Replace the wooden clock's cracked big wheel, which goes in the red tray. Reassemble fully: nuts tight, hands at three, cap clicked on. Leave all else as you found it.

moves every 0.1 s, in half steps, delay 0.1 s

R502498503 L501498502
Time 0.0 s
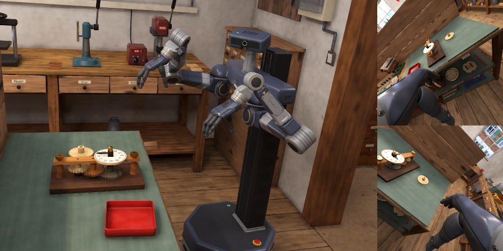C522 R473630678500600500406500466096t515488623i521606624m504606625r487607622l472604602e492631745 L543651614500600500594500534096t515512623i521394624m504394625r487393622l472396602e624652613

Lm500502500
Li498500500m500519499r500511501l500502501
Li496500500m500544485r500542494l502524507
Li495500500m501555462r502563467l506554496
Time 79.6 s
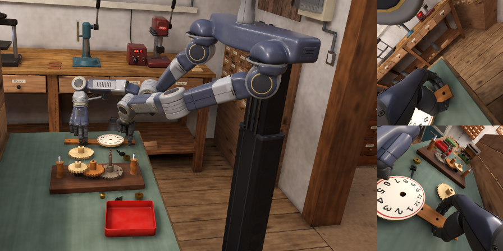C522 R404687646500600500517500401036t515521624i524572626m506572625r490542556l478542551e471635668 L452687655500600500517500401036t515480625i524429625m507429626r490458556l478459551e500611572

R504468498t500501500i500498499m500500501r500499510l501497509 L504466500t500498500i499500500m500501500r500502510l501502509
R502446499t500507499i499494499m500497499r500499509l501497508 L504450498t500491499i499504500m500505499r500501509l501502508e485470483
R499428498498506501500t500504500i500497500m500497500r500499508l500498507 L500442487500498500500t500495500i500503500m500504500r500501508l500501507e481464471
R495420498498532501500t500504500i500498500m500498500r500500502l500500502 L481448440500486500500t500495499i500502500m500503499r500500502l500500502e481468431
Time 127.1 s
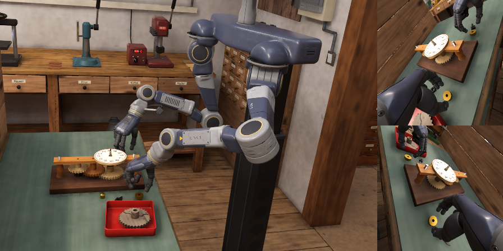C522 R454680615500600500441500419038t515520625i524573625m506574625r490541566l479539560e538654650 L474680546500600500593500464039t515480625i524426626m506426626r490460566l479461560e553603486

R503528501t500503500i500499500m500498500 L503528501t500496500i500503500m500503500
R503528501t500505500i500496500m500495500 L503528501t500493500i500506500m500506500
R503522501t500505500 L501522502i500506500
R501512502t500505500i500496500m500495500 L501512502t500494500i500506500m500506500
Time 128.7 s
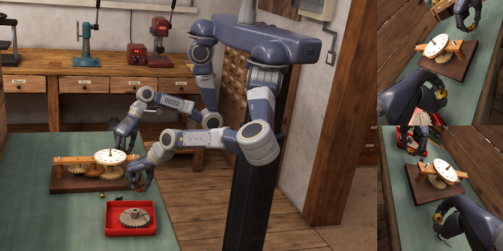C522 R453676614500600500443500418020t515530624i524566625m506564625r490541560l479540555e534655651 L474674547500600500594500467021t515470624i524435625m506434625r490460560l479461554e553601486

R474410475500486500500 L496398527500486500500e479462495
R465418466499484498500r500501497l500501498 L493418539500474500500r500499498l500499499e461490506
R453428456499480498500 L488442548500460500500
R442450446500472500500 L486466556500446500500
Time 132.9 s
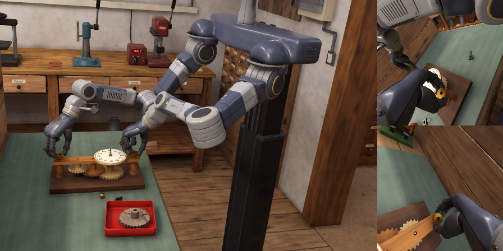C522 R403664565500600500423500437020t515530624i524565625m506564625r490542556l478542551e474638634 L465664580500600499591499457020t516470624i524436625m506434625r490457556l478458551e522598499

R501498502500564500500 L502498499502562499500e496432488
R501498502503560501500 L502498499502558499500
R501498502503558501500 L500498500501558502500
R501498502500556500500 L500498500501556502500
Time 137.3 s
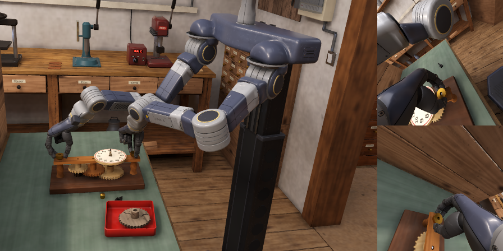C522 R403664564500600500402500520021t514529625i524565625m506565625r490542556l478542551e477633619 L465664580500600499525500403021t515471624i524436626m506435625r490458556l478459551e523604500

R503496501501556502500t501506498i499497499m500498499 L500498500502558499500t500494499i499504499m500504499
R501496502500530500500t501500500i500501500m500499500r501500500 L500496500500532500500t500500499i500499500m500501500r501500501
R501496502500494500500t501498500i500502500m500501500 L501496502500494500500t500501500i500498500m500498500e499494498
R503496501500456500500t501498500i500503500m500503500 L501498502500454500500t499502500i500498500m500497500e521490478
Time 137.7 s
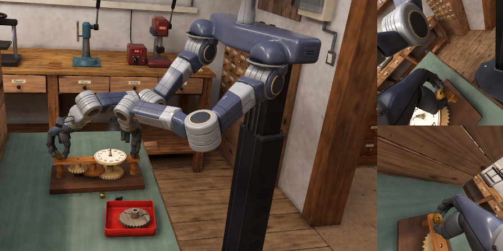C522 R403664564500600500409500542024t513527625i524566625m506565626r490543556l478542551e476629614 L465664580500600500502500400024t516473624i524435626m506434626r491458557l478459551e520605503

R504498503500430500500t501497500i500504500m500504500 L503498501500430500500t500503500i500497500m500496500
R504500503500422500500t500496500i500504500m500505500r499499502l500499501 L503498501500424500500t500504500i500497500m500496500
R502500504500422500500t501497500m500503500r500497503l500500503 L504498503500424500500t500502500i500497500e531520487
R499500503499422498500r500498506l500499504 L504500504500422500500m500499500e539574507
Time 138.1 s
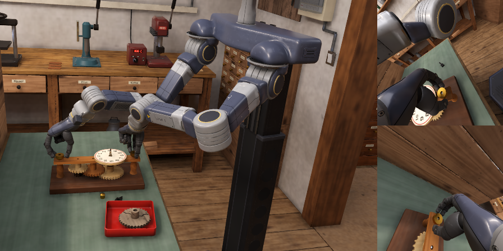C522 R403664564500600501401500488032t514523625i524571625m506570626r490541558l478541552e478637625 L465664580500600500553500415031t515476624i524431626m506429625r491458557l478459551e527604498

R499500503499418498500r500499504 L502500504500418500500t500501500i500498500r499500503l501502502e533586521
R502498504500416500500r500500503l501498505 L500498500500414500500r499501504l500502505
R502498504500410500500r500500502l501498503 L498498501498408501500l500501504
R502498504500400500500r500500502l501499503 L499500503498400501500r500502504l500501503
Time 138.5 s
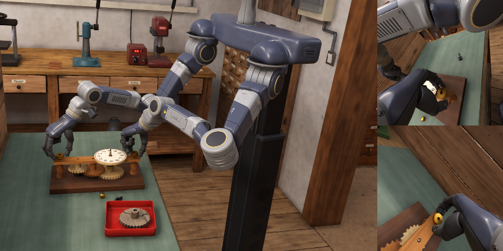C522 R403664564500600501427501431033t515523625i524571625m506571625r490540563l479539558e475638632 L465664580500600500593500464033t515477624i524429626m506429626r490459561l478461555e531621504

R499498503497394499500r500500502l500500502 L499500503498392501500r500502503l500500502
R499500503499390498500r500500502 L501500502497388499500r500501503e447542591
R501498502500396500500t500506500i500495500m500495500r500500502 L503502501497396499500t500496501i500507500m500506500r500499503l501500503e438514585
R503498501498412501500 L503502501497412499500l501500503
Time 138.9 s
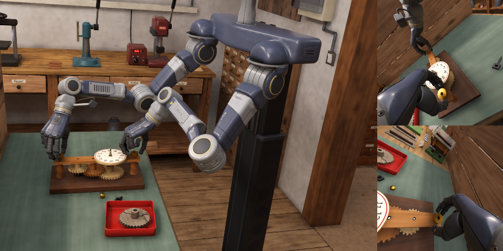C522 R402664565500600501497501400031t515524625i524570625m506570626r490540565l479539560e463625631 L465664580500600501591500541031t515476624i524430626m506430626r490460564l478461557e522630522

R504498500497438499500i500495500m500495500 L504500498497438499500t500496500i500507499m500506499
R506498499500470500500t500505500i499501500m500499500 L506500499499470498500t500499500i500507500m500506500
Rt500502499i499499499m500498499 Li500504500m500501500
Rt500508498i499496499m500496498r500500499l500500499 Lt500493498i499503499m500502499
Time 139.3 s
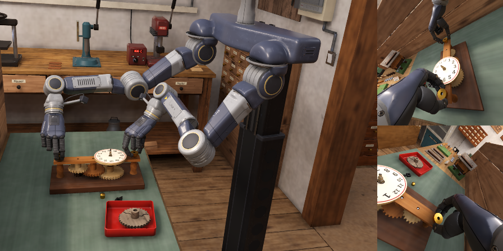C522 R402664565500600500526500403024t515528625i524568625m506567626r490540566l479539560e458616628 L465664580500600500575500566023t515475625i525437626m507436626r490460566l479461560e518631529

R504498500500500500500t501512496i499493498m500493497r500500497l501500497 L505500502498500501500t501487497i498505498m500504498r500500497l500500498
Rt501510497i500495499m500495498 Lt501484496i498507497m499507497
Rr500500497l501500497 Li498508497r500500497l501500497
Rr500500497l500500497 Lt501487496r500500497
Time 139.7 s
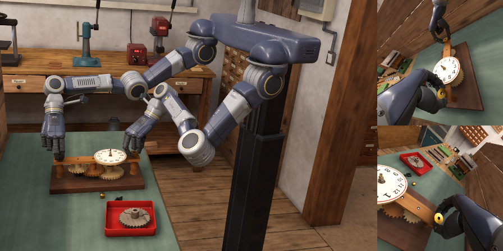C522 R402664565500600500526500403022t515529624i524566625m506566625r491540563l479539557e458616628 L465664580500600500575501566021t515471624i524436626m506435625r490460563l479461557e518631530

Lm500507497r500500497l501499498
R507496501t501510497r500500497l500500498 Lr500500497l500500498
Ri499495499r500500497l500501498
Rt501511497m500495498l500501498 Lr500499497l500500498
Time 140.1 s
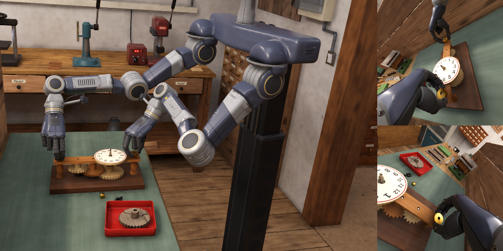C522 R402664565500600500526500403022t515529624i524566625m506566625r491540559l479540554e458616628 L465664580500600500575501566021t515472624i524436625m506435625r490460560l479461555e518631530

Rt501512497i499495499m500494498r499501498l500501498
Lt500487497r500499498l500499498
R504496500500504500500t502514497i499494499m500493498l500501499 L504498498500504500500
R504496500500526500500r500501499l500501499 L504498498500526500500r499499498l500499498e507490470
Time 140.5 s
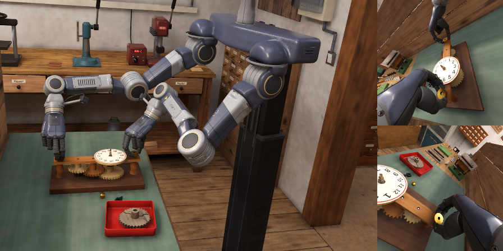C522 R402664565500600500525500403021t515529624i524565625m506566625r490540557l478541552e459617628 L465664580500600500576500565021t515472624i524436625m506436625r490459558l479460552e518631529

R504496500500554500500t502514496 L504498498500556500500
R504498500501584502500i499494498r500502499 L504500498502584499500e538480420
R504498500501602502500 L504500498502602499500
R504498500500608500500 L504500498500608500500e550456408
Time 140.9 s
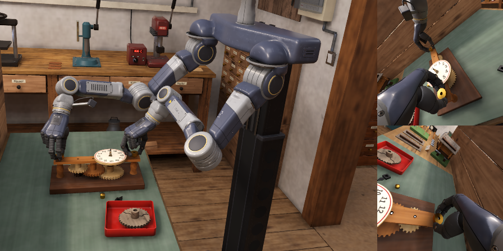C522 R403664565500600501469501405021t515530624i524566625m507566626r490542556l478542551e469633634 L465664580501600500599499514021t515472624i524436625m506436625r490458556l478459551e525627514

R504498498500608500500 L504500498500610500500
R502496499498600501500 L504500498500602500500
R503496501498590501500 L504500498503590501500e506434454
R503496501500584500500 L502500499502584499500
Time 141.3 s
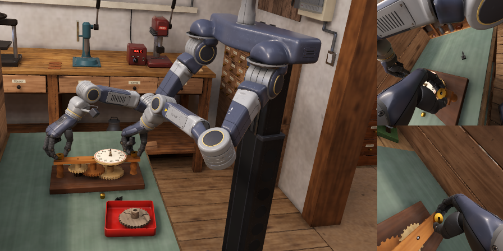C522 R403664564500600500413500451021t516530624i524566625m507566626r490542556l478542551e477639631 L465664580501600499582499442021t515471624i524436625m506435625r490458556l478459551e530614500

R503496501501582502500 L501500497500580500500
R501496502501580502500 L502500499501578502500
R501496502500578500500 L500498500503578501500
R501496502500576500500 L500498500502578499500
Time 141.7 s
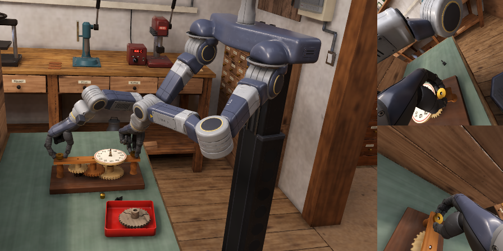C522 R403664564500600500400500509021t516530624i524566625m507566626r490542556l478542551e477635622 L465664580500600499536499407021t515471624i524436625m506435625r490458556l478459551e526608500

R501496502500572500500t500511497 L500498500502574499500t500489497i499508498m500506498r500499500l500499500
R501496502500552500500t500505499i500497500m500497499 L501498502501552502500t500495499i500504499m500503499
R504496503501524502500t501500500i500501500m500501500 L501498502501526502500t500501500i500499500m500499500r500501500l500501500
R504494503500486500500t501499500i500502500m500502500 L503498501500486500500t500502500i500498500m500498500r500501500l500501500e504496494
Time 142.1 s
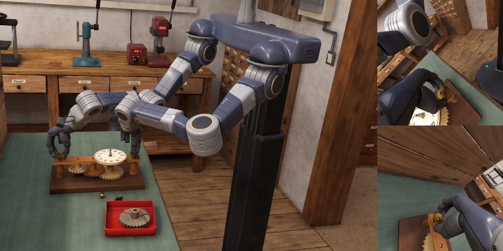C522 R403664564500600500411500545022t516529624i524566625m507567626r490542556l478542551e476628613 L465664580500600500498500400023t516472624i524435626m506435625r490458556l478458551e520609505

R502496504500448500500t500498500i500504500m500503500 L503498501499448498500t500503500i499497500m500497500
R502498504500426500500t500496500i500504500m500504500 L503498501500426500500t500504500i500496500m500496500
R504500503500416500500i500502500 L504500503500418500500i500495500m500496500r500500503l501501502e540514478
R501500502500414500500t500497500r500499502l500499501 L504500503500414500500i500497500r500501504l501501505e544550498
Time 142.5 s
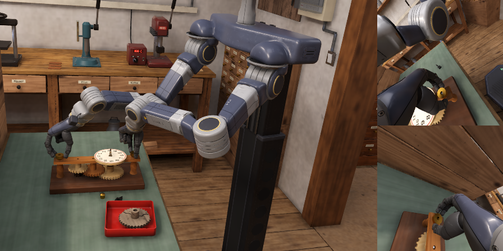C522 R403663564500600500400500498030t516525624i524570625m507571626r490542556l478542551e478636623 L465664580500600500545499411031t516476624i524430626m506430625r490459557l478460552e528609499

R501500502500414500500t499498500r500499504l500499503 L502498504500414500500m500499500r500499505e536562513
R502500504500416500500i500501500l500499503 L499498503498414501500r500501505
R502500504500414500500m500499499r500499506l501498506 L499498503498412501500t499500500r500501504l500500502
R501500502499404498500r500499505l500500503 L501500502498404501500r500502503
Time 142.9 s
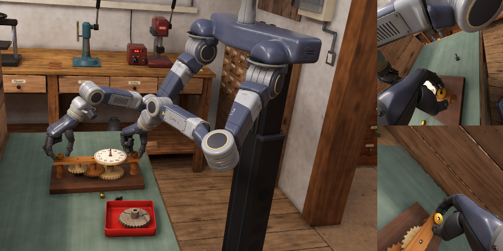C522 R403664564500600501421500439032t515523624i524571625m507571626r490541561l478540555e476638632 L465664580500600500590500456033t515477624i524429626m506429625r490460563l478460556e533622504

R499498503499396498500r500499505l500500503 L500500500498396501500r500500502l500500502
R499498503500392500500r500500502l500500502 L498500501498392501500r500500502e456546582
R501498502500392500500t500504500i500497500m500497500r500500502l501499503 L501500502500390500500t500496500i500504500m500503500l501501502e438524587
R503498501497404499500t500505500i500495500m500496500 L503500501498402501500t500495500i500506500m500505500e442510581
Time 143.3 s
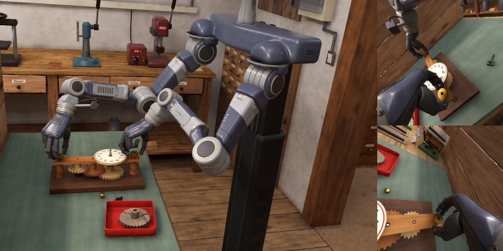C522 R403664565500600501488501401031t515524624i524570625m507570625r490540565l478539559e465628632 L465664580500600501594500533032t515476624i524430626m506429625r490460566l478461559e525631520

R503498501497422499500t500505500m500496500 L503500501497422499500t500495500i500506500m500505500
R504498500500452500500t500505500i500495500m499500500 L504502500497452499500t500495500i500506500m500505500
R507496501500480500500t500504500i499500500 L504502500497480499500t501500500i500506500m500505500
R505498502500494500500t500503499i499499500m500498500 L504500500499494498500i500501500m500505500
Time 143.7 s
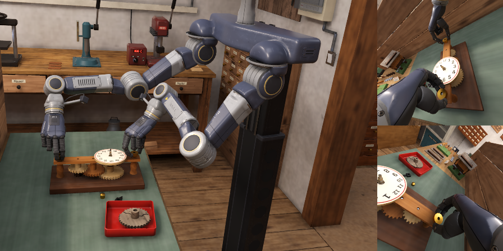C522 R403664565500600500527500404023t515529625i524566626m506568625r490540566l479539560e458616628 L465664580500600500575500567023t514473625i524436626m506435626r490460566l479461559e519633531

Rt500508498i499496499m500495499r500500498l500501498 L503500501500500500500t501494499i499504499m500502499
R504498498501522502500t501512496i499493498m500493498r500500497l501500497 L503500501500524500500t501487497i499506498m500503498r500499498l500499498e507494474
R504498500501552502500t501511497i499494498r500500497l501500497 L504500500500552500500t502482495i499509497m500505497r500500497l501500497
R503498501500578500500t501509497i500497499m500496499r500500497l501500497 L504500500500578500500t501484495m500506497r500500497l501499497e536484428
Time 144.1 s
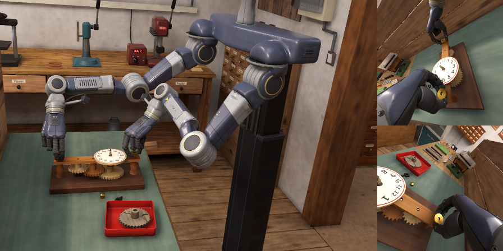C522 R403664565500600500510500400021t515530624i523565625m506566625r490540564l479539557e461623631 L465664580500600500585500552021t515472624i524436626m506436625r490460564l479461558e521632526

R503498501500596500500t501510497i500496499r500500497 L503498501500598500500t501485496r500500497l501499497
R503498501501606502500m500495498r500500497l500500498 L503498501500606500500r500500497e548462409
R503498501501608502500t501511497i499495499m500494498r500500497l500500498 L503498501500608500500r500500497l500500498
R503498501498604501500t501512497i499494499l500500498 L503500501502604499500t501486496m500506498r500500497l500500498
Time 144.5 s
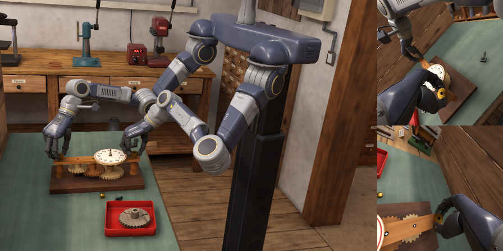C522 R403664565500600501439501421021t515530624i524565625m507567625r490540560l479539554e473637634 L465664580500600499598500479021t515471624i525436626m506436625r490460561l479460555e530624507

R503498501498596501500m499493498r500501497l500501498 L503500501502594499500e509434446
R501498502500588500500i499494498l500501498 L503500501500586500500r500499497l500499498
R501498502500584500500 L502500499500582500500
R501498502501584502500r499501499l500501499 L502498499502582499500
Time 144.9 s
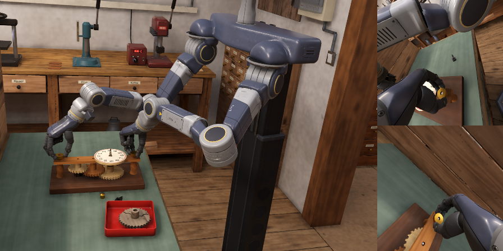C522 R403664564500600500403500477020t515530624i524565625m506567625r491541558l479540552e478638628 L465664580500600499564500423021t514471624i525435626m506435625r490459558l479459552e530611499

R501496502501582502500 L501498502502582499500i498510497r500499499l500499499
R502496504500578500500 L501498502500578500500
R502496504500574500500t500509497i499496499m500495498r500501499l500501499 L503498501499574498500t501487497
R502496504500556500500t500504499i499498500m500498499 L503498501499556498500t500494499i499505499m500503499
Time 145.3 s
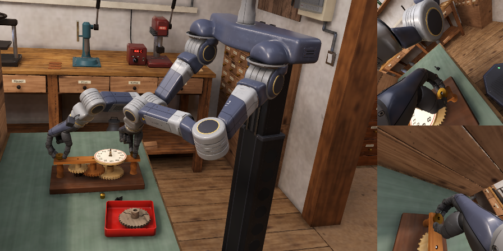C522 R403664564500600500406500534021t516530624i524565625m506567625r490542557l478541551e476631616 L465664580500600500511500401021t515471624i524435626m506435625r490458557l478458551e523610503

R502496504500528500500t499500500i499500500m500501500r500499500l500499500 L503498501500530500500t500501500i501500500m500499500r500501500
R504496503500490500500t500499500i500502500m500502500r500499501l500499501 L503498501500492500500t500501500i500498500m500498500
R504496503500450500500t500498500i500503500m500503500 L504498503499452498500t500503500i500497500m500497500e525498478
R502498504500426500500t500497500i501504500m500504500 L504498503497426499500t500504500i500497500m500497500
